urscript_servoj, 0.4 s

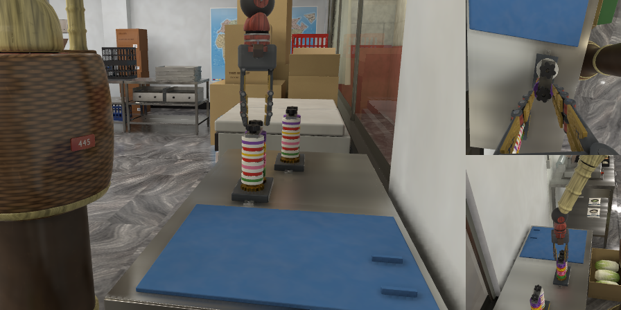R joints -42 21 41 90 0 27 -82, 429 357 191, 0 0 -100, -84 -55 0, 41. Torso joints 490. Base. Camera 935 -570 361, -51 82 -25, 85 53 0
servoj([-0.7273, 0.3703, 0.7141, 1.5718, 0.0031, 0.4769, -1.4236])
rq_move(175)
set_torso([0.490])
set_base([0.000, 0.000, 0.0000])

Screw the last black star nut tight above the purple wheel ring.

servoj([-0.7261, 0.3720, 0.7134, 1.5701, 0.0032, 0.4795, -1.5738])
rq_move(254)
